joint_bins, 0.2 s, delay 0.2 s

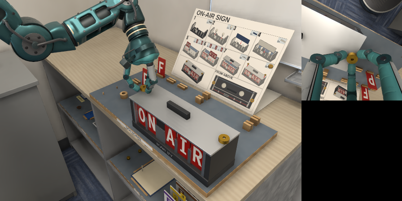R joints -13 27 77 -41 -101 -100, 531 35 155, -1 0 -100, -24 97 0, 25, tips 0 -20 151, 19 11 152, -18 10 152. Torso joints 830. Base. Camera 345 -598 555, 25 78 -57, 94 -35 -6

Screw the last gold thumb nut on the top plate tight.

138 116 147 172 164 45 47 128 128 128 128 128 128 127 128 128 128 128 128 128
